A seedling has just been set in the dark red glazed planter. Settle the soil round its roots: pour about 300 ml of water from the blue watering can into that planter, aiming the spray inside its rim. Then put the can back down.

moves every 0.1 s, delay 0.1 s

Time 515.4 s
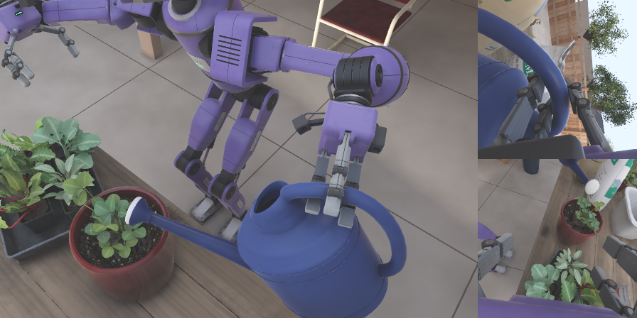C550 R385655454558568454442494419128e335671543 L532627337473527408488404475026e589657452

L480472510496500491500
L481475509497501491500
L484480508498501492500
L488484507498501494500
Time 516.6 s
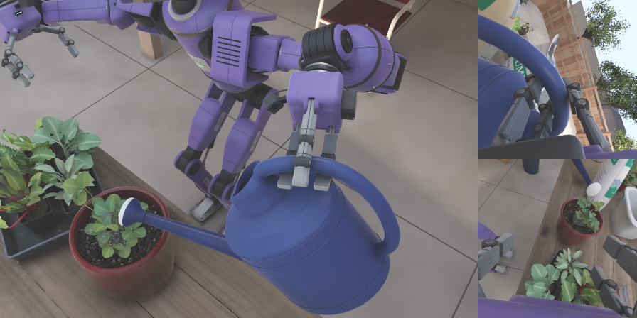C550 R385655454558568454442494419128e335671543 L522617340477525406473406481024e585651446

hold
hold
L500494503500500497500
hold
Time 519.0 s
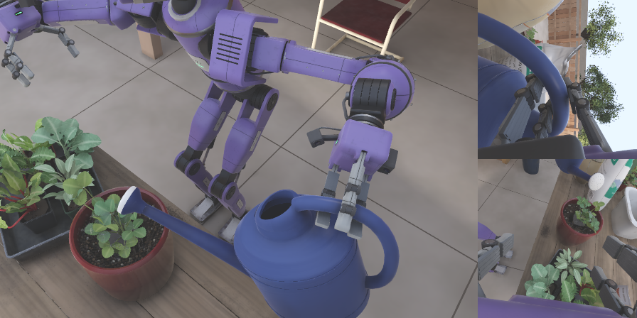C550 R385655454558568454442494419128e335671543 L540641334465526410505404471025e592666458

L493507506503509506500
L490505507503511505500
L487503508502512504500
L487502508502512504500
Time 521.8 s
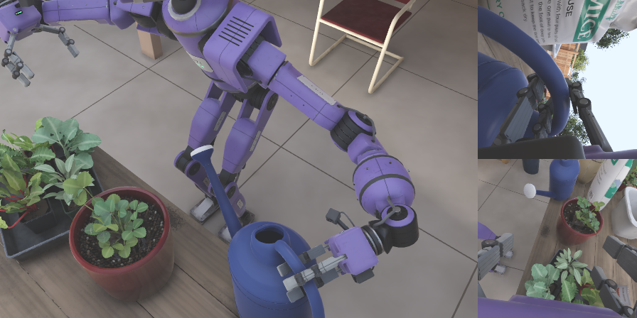C550 R385655455558568454442494419128e335671543 L527694331410523462497412453026e575696436

L509513487509499504500
L508516488509499503500
L506515491508499502500
L504511494506499501500
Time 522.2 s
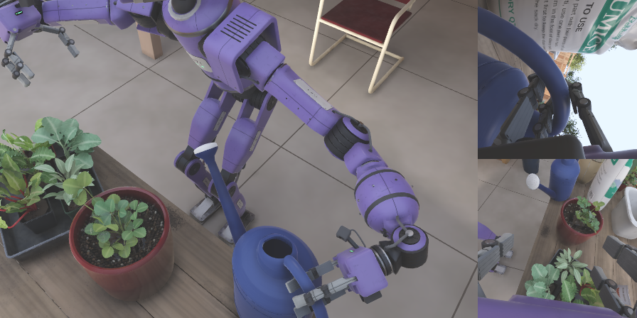C550 R385655454558568454442494419128e335671543 L531700324409521465502417444025e569694429

L503506497
L501503500502500500500
hold
L500501502
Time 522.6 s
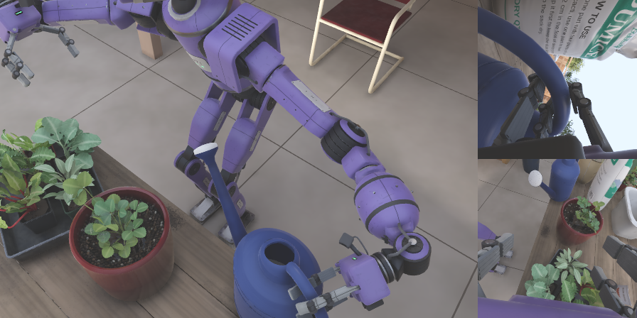C550 R385655455558568454442494419128e335671543 L531701323409521464503418442024e568693427

hold
hold
L500502502501500500535
hold
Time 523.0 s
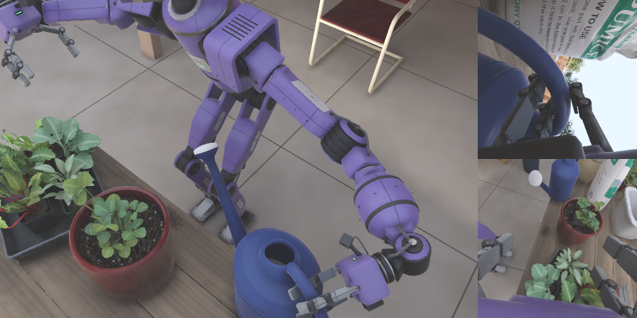C550 R385655455558568454442494419128e335671543 L531701323409521464503418442024e568693427

hold
hold
hold
hold
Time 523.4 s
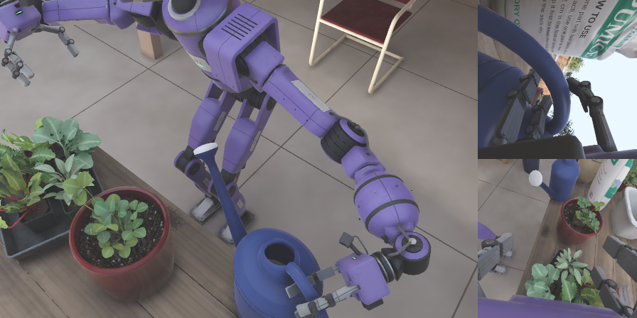C550 R385655455558567454442494419128e335671543 L531701323409521465503419442063e568694427

hold
L503500501
L507498503
L515495506
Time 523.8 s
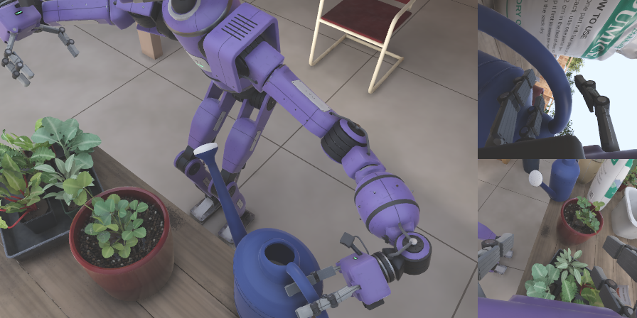C550 R385655455558567454442494419128e335671543 L533701324409522465503419442066e568693427

L523494509
L529491511
L531490512
L532489512
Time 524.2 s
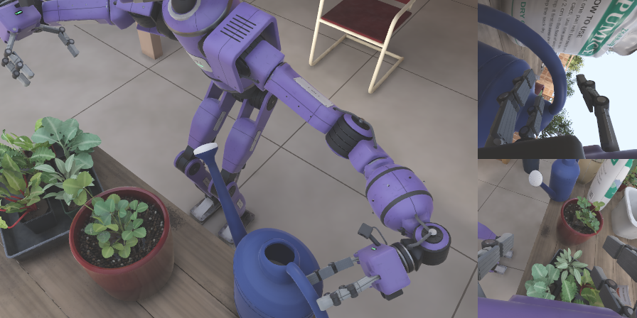C550 R385655455558567454442494419128e335671543 L545697329409522465503419442066e572689430

L532486512
L534481513
L534478514
L529480511
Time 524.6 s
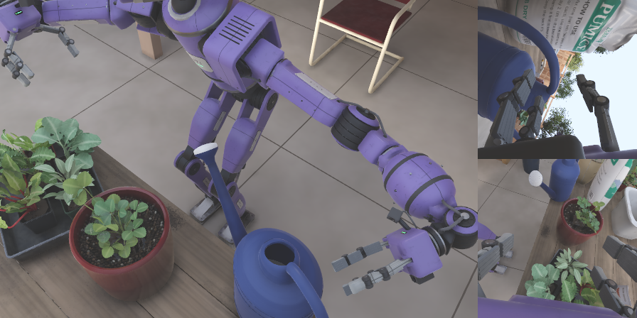C550 R385655455558567454442494419128e335672543 L560689335409522464503419442066e573681429

L523484508
L518486506e481472477
L511491505e484479482
L504495504e496492496
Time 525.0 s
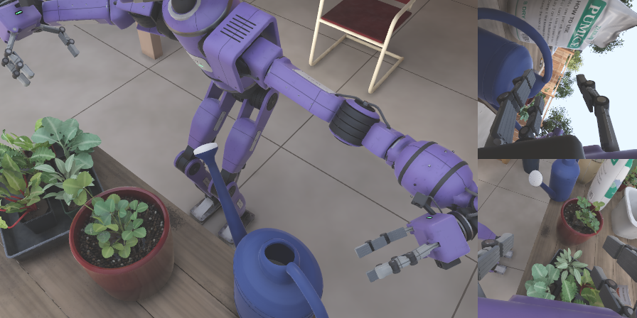C550 R385655455558567454442494419128e335671543 L568683338409521464504419442066e568670422

hold
hold
hold
hold
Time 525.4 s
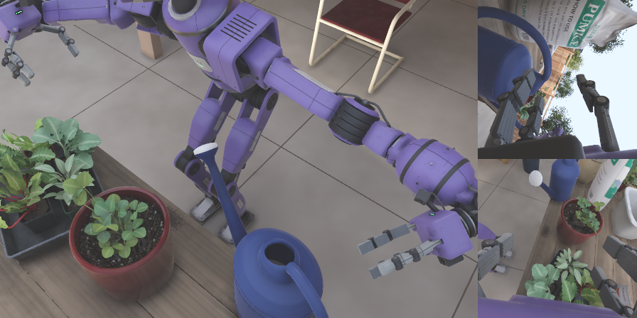C550 R385655455558567454442494419128e335671543 L569683338409522465503419442066e568670422

hold
hold
hold
hold
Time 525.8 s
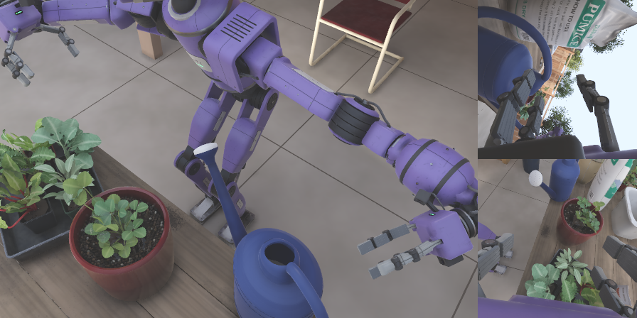C550 R385655455558567454442494419128e335671543 L569683338409522465503419442066e568670422

hold
hold
hold
hold
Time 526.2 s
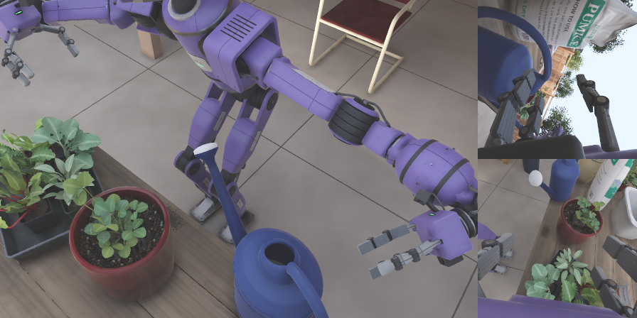C550 R385655455558567454442494419128e335671543 L569683338409522465503419442066e568670422

hold
hold
hold
hold
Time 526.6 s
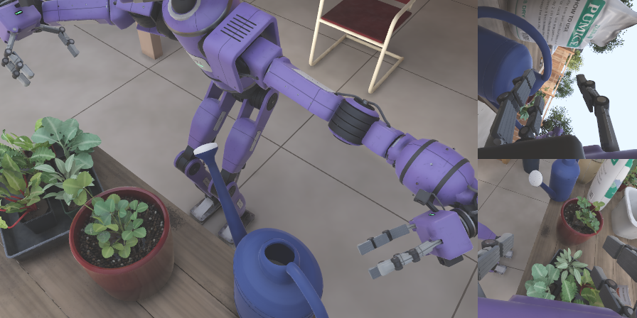C550 R385655455558567454442494419128e335671543 L569683338409522465503419442066e568670422

hold
hold
hold
hold
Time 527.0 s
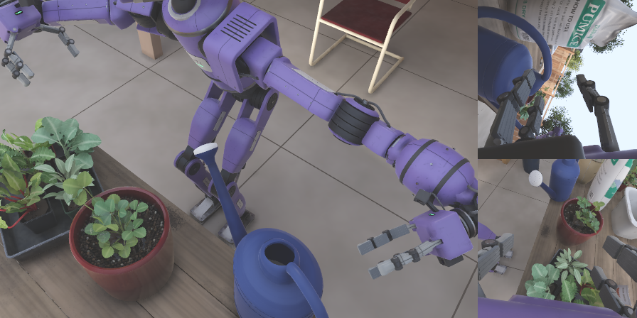C550 R385655455558567454442494419128e335671543 L569683338409522465503419442066e568670422

done
